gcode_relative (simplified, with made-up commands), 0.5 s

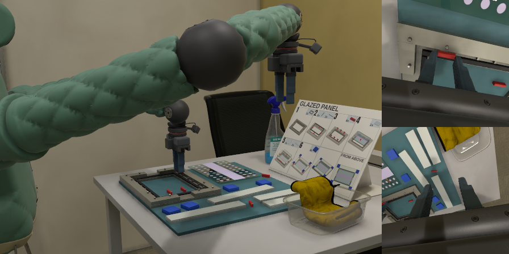R 844 -189 334, 0 0 -100, -3 -100 0, 46. L 664 242 49, 0 0 -100, 12 -99 0, 29. Camera 233 -1225 476, 31 94 -18, 95 -32 -3

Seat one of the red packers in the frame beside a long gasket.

T1 G91 G1 X0.0 Y0.1 Z0.0
T2 G91 G1 X1.0 Y1.5 Z-11.0 A0.0 B0.0 C0.0 S23.2
